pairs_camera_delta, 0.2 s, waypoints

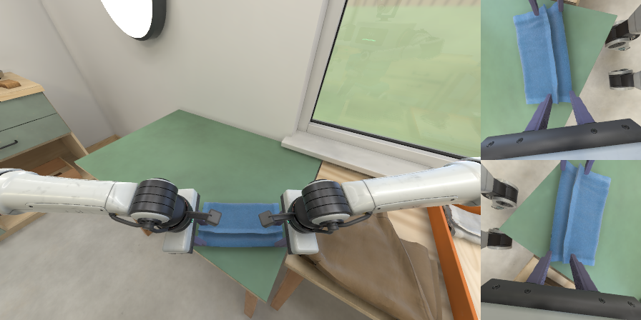R 110 212 499, -11 55 83, 0 -83 55, 47. L -109 210 499, 12 55 83, 0 83 -55, 44. Base. Head 0 41. Camera 530, 0 -75 -66

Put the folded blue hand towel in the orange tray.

R: position x=-3 y=+4 z=-6 rotation rx=-4.8 ry=+1.3 rz=-0.8 | L: position x=+3 y=+5 z=-6 rotation rx=-4.7 ry=-1.2 rz=+1.0 grip=+4 | base forward=+0 left=+0 turn_left=+0.0
